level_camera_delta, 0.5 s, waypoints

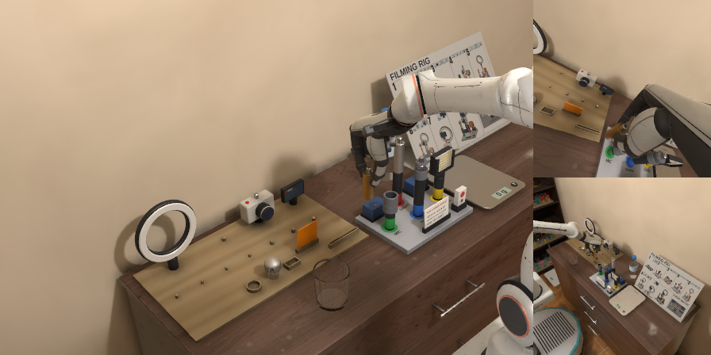R 179 860 1275, -1 100 0, -45 -1 89, 8, tips 22 46 176, 22 87 178, 10 64 89, -15 60 80, -31 60 72. Base. Camera 1862, -4 55 83, 100 7 0

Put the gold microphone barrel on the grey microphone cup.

R560508533500505498492t502521494i503480493m500500500r500500501l501500500 B500500500
